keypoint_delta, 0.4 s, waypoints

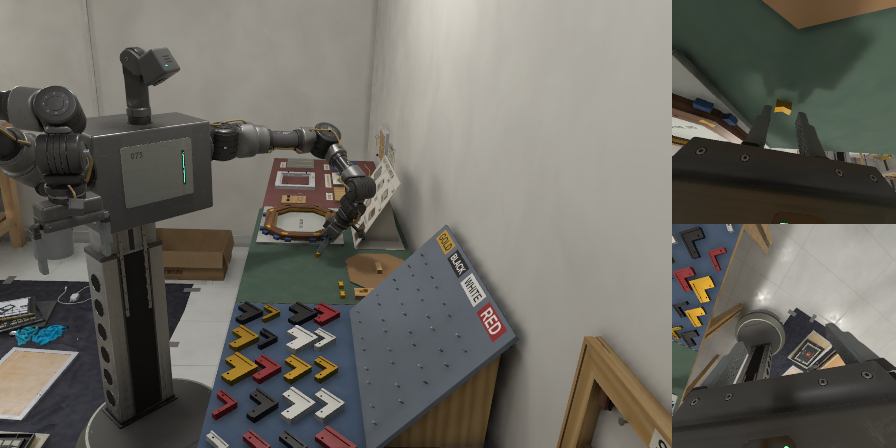R -484 471 951, 0 100 0, -67 0 -75, 110. L -10 803 1787, -47 87 18, -36 0 -93, 34. Base. Camera 1643, 2 37 93, 100 -5 0

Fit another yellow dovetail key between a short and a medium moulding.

R500500500 L489522505501500501501500501 B500500500
